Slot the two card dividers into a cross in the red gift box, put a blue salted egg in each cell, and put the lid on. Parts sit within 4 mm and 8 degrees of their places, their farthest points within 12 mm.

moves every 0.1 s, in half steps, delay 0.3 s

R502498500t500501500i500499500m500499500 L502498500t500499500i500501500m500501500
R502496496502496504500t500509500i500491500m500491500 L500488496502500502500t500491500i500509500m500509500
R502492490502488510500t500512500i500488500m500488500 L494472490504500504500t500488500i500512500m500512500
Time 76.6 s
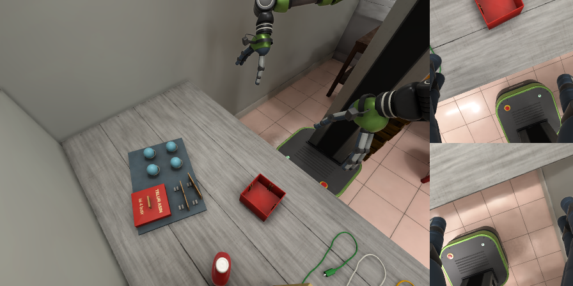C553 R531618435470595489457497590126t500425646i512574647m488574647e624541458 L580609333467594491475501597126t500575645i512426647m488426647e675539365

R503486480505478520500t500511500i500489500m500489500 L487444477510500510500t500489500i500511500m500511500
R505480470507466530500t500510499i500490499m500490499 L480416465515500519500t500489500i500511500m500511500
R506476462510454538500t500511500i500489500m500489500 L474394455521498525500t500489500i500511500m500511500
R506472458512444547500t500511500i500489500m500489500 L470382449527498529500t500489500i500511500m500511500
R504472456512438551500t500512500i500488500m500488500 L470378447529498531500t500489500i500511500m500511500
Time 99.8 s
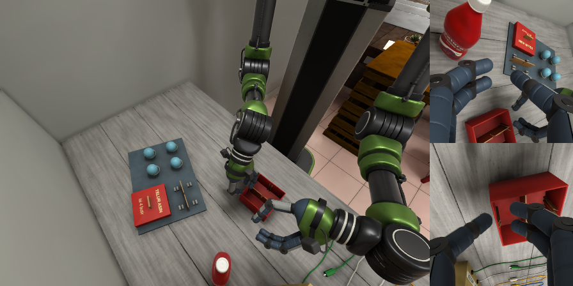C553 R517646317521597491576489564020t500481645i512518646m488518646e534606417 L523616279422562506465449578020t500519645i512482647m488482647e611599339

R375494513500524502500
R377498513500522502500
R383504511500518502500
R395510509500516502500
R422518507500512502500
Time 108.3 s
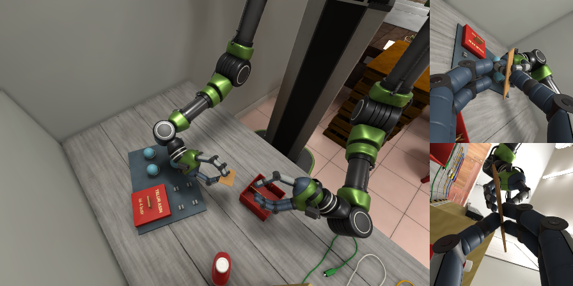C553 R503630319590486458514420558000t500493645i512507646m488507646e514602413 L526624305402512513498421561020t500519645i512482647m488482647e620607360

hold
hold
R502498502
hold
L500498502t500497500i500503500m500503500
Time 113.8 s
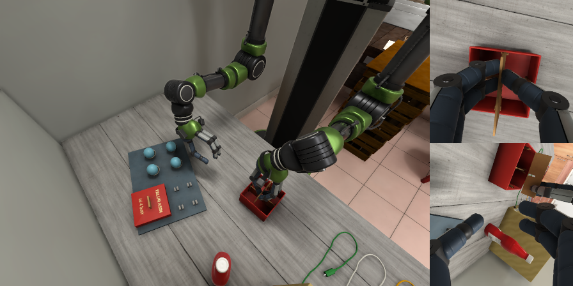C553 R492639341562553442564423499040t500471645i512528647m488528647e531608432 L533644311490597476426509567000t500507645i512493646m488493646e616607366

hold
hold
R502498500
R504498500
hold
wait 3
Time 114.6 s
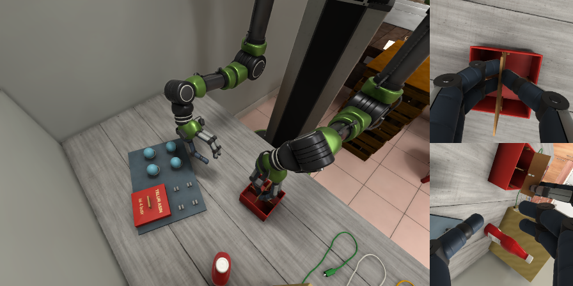C553 R492639341562553442564423499040t500471645i512528647m488528647e531608432 L533644311491597476427510567000t500507645i512493646m488493646e616607366

L502504502498500498500
L500508502496500494500
L500512502496500494500
L500512502
L500512502
L502512502
L504508502t500480489m500518491
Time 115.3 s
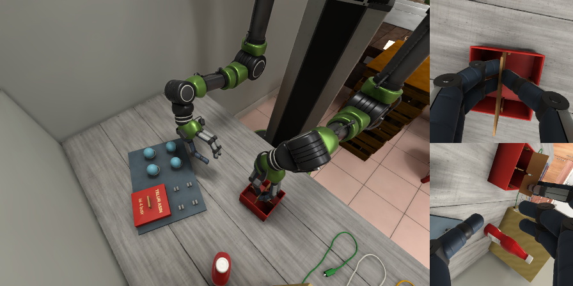C553 R492639341562553442564423499040t500471645i512528647m488528647e531608432 L533646311494596474427513567000t500507645i512493646m488493646e616607366

L506506504
L504506504502500498500
L502508502504500496500
L500510500504500494500
L500510498504500494500
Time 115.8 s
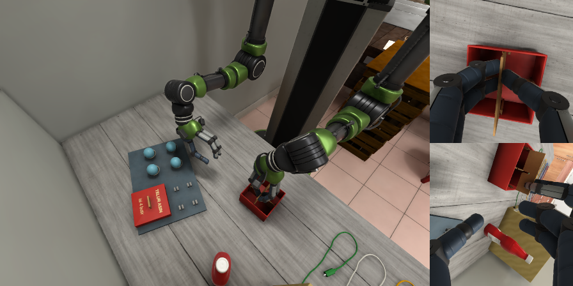C553 R492639341562553442564423499040t500471645i512528647m488528647e531608432 L533648311494596474427513567000t500507645i512493646m488493646e616607366

L498510498
L500512498
L502512500
L502512502500500502500
L502512502
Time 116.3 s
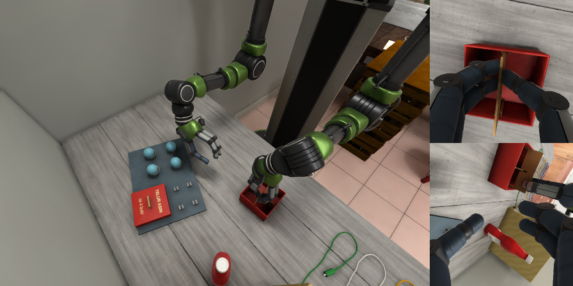C553 R492639341562553442564423499040t500471645i512528647m488528647e531608432 L533650311497597477428514568000t500507645i512493646m488493646e614607365

L502514502
L502512500
L500512500498500502500
L502512502
L502516502
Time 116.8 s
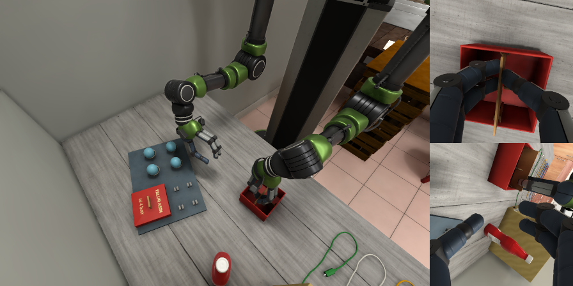C553 R492639341562553442564423499040t500471645i512528647m488528647e531608432 L533654311497597477428514568000t500507645i512493646m488493646e615607365

L502516502
L502516502
L502498500
hold
L502494500
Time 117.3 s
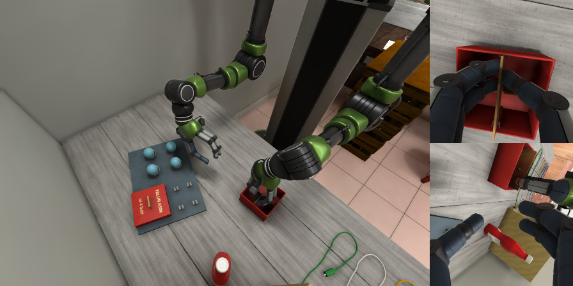C553 R492639341562553442564423499040t500471645i512528647m488528647e531608432 L532656311496597476427514567000t500507645i512493646m488493646e615607366

hold
hold
hold
hold
hold
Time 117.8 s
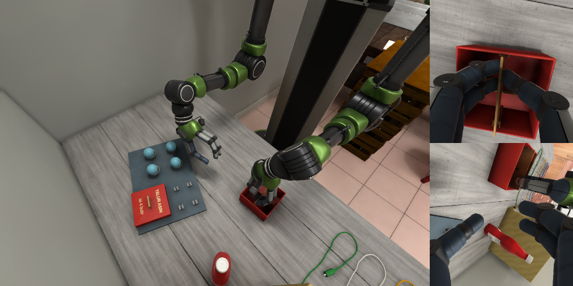C553 R492639341562553442564423499040t500471645i512528647m488528647e531608432 L533655311496597476427514568000t500507645i512493646m488493646e615607366

hold
L502496502496500504500
L502496502494500506500
L504498502492500508500
L504502502494500506500
L502508502
L502510502t500480490i500520489
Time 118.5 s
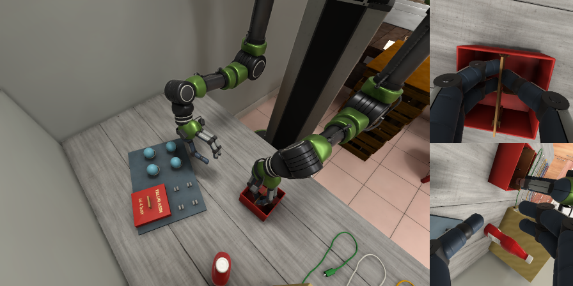C553 R492639341562553442564423499040t500471645i512528647m488528647e531608432 L533655311494596474427514567000t500507645i512493646m488493646e616607366

L502514502
L502516502
L502520502
L504520502
L504520502
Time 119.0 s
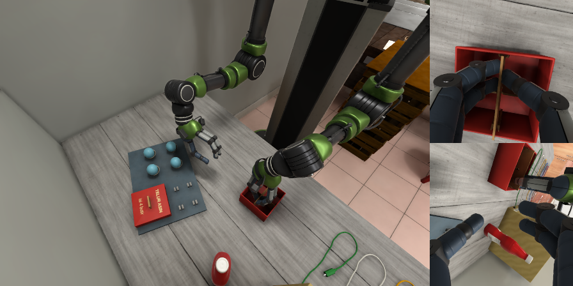C553 R492639341562553442564423499040t500471645i512528647m488528647e531608432 L533656311492596472427514567000t500507645i512493646m488493646e618607368

L504518502
L504520502
L504522502
L502498500
hold
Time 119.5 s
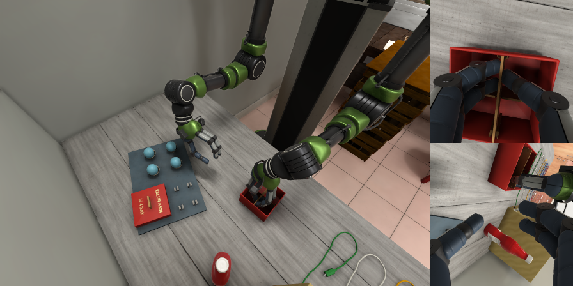C553 R492639341562553442564423499040t500471645i512528647m488528647e531608432 L532659311492596472427514567000t500507645i512493646m488493646e618607368

hold
L502498502
hold
hold
hold
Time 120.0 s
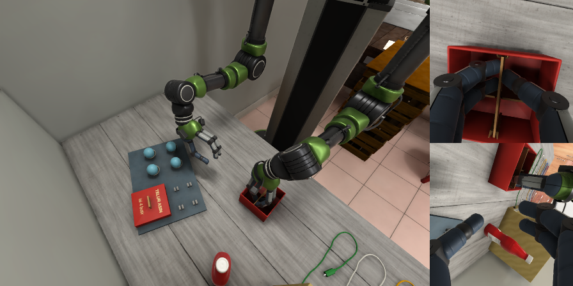C553 R492639341562553442564423499040t500471645i512528647m488528647e531608432 L533659311492596472427514567000t500507645i512493646m488493646e618607368

hold
L502502500
L502508500
L502512500
L502514502
L502516502
L504518502
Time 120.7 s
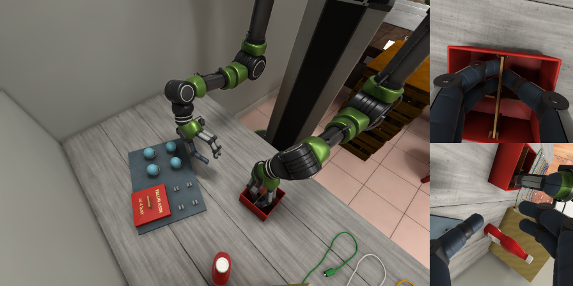C553 R492639341562553442564423499040t500471645i512528647m488528647e531608432 L533660311492596472427514567000t500507645i512493646m488493646e618607368

L504520502
L504520502
L504522502
L504522502
L504522502
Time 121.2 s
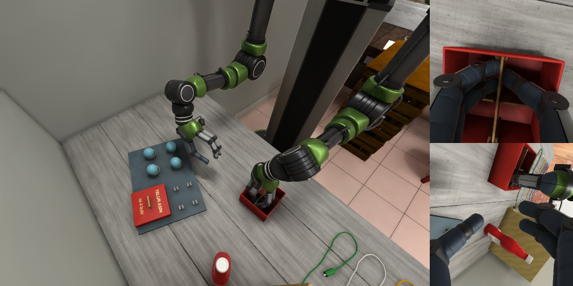C553 R492639341562553442564423499040t500471645i512528647m488528647e531608432 L532662311492596472427514567000t500507645i512493646m488493646e618607368

L502498500t500478487i500517491m500517492
hold
hold
hold
hold
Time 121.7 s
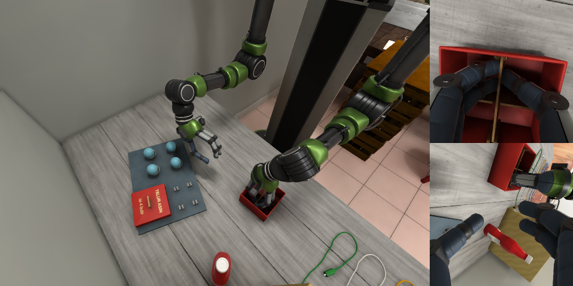C553 R492639342562553442564423499040t500471645i512528647m488528647e531608432 L532663311492596472427514567000t500506645i512493646m488493646e618607368

L502500502
R496498506502500502500t500498500i500502500m500502500 L502500502t500488494i500510496m500510496
R485498513506502504500 L502498502t500499500i500501500m500501500
R467496529512506511500 Lt500501500i500499500m500499500
R448496544519510517500 L502498502t500502500i500498500m500498500
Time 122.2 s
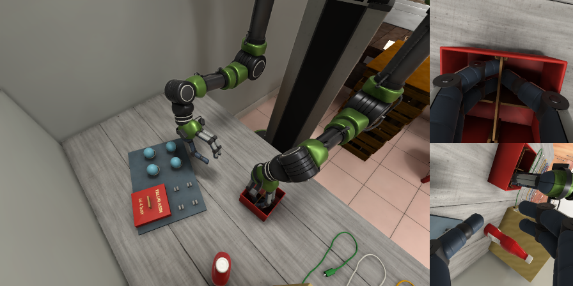C553 R492639341562553442564423499040t500471645i512528647m488528647e531608432 L533663311493596472427514567000t500506645i512492646m488493646e618607368

R431494557527514525500 L502496502t500503499i500497499m500497499
R421494567535518532500 Lt500507500i500494500m500494500
R417496568538520536500 L502486500t500507500i500495500m500494500
R415498570540522538500 L502472500i500497500m500496501
R415500568542522540500 L506452494502494504500
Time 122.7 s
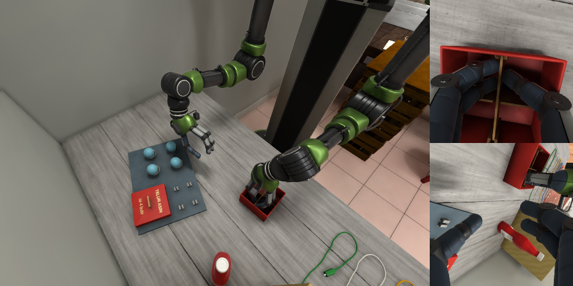C553 R484639348554564445570430488043t500469645i512529647m488530647e530608432 L533662311492596472427514567002t500509645i512490647m488490646e618608368

R413502568542522540500 L513430485506480510500
R415506566540520538500 L524420465509462518500
R419512562537518532500 L537422440513446527500
R432518551531514525500 L550436418517434533500
R452522534521510519500 L556450406518428537500
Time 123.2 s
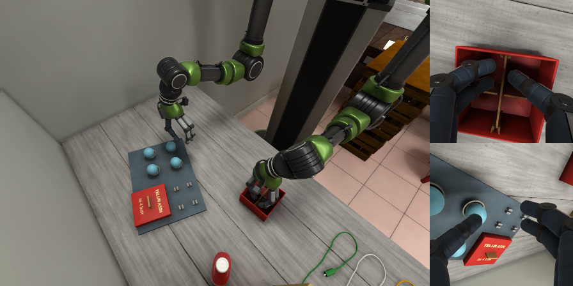C553 R464639363525589461582459460044t500469645i512530647m488530647e528608431 L533655310491596473424511564014t500516645i512485647m488485647e619608368

R473520519513506513500 L558462404518430535500
L556472406515436533500
R498504504 L550480418511448527500
L539486436507460518500
L528492457506476510500
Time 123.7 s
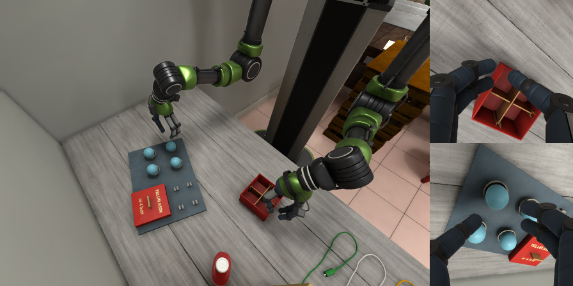C553 R450643373505597478582484445044t500469645i512530647m488530647e526607429 L543642294480596478404485523014t500516645i512485646m488485647e623608369

L515496477
L506498492500496502500
hold
hold
R500512498i500499500
